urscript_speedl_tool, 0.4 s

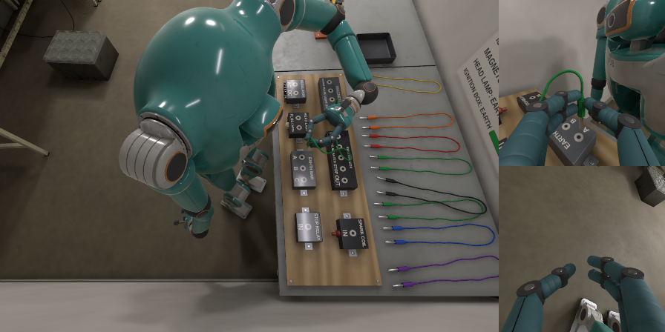R -390 1220 209, -54 74 40, 8 -43 90, 17, tips 0 -18 145, 12 16 146, -12 16 146. L 158 656 339, -76 7 -64, -64 1 77, 5, tips 0 11 145, 12 -10 146, -12 -12 147. Base. Camera 1580, -5 93 36, 100 5 0

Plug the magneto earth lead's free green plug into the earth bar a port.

speedl(in_tool([0.000, 0.000, 0.000, 0.00, 0.00, 0.00]), a=5) # right
rq_move(221) # right
set_thumb([0.000, 0.000, 0.000]) # right
set_index([0.000, 0.000, 0.000]) # right
set_middle([0.000, 0.000, 0.000]) # right
speedl(in_tool([-0.037, -0.001, 0.034, 0.00, 0.05, 0.04]), a=5) # left
rq_move(255) # left
set_thumb([0.000, 0.000, 0.000]) # left
set_index([0.000, 0.000, 0.000]) # left
set_middle([0.000, 0.000, 0.000]) # left
set_base([0.000, 0.000, 0.000])
